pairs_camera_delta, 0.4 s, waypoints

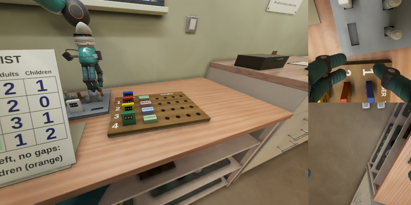R 284 -160 -189, 0 86 51, -70 -36 62, 126, tips 0 -75 146, 12 74 147, -12 74 147. L -235 -70 432, 1 86 50, -10 -50 86, 34, tips 0 26 146, 12 -25 147, -12 -25 147. Base. Head 46 30. Camera 1060, 0 -86 -51

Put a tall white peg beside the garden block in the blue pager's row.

R: position x=+0 y=+0 z=+0 | L: position x=-91 y=-3 z=+48 rotation rx=+0.4 ry=+2.0 rz=+1.5 grip=+1 thumb thumb_x=+0 thumb_y=-1 thumb_z=+0 index index_x=+0 index_y=+0 index_z=+0 middle middle_x=+0 middle_y=+0 middle_z=+0 | base forward=+0 left=+0 turn_left=+0.0
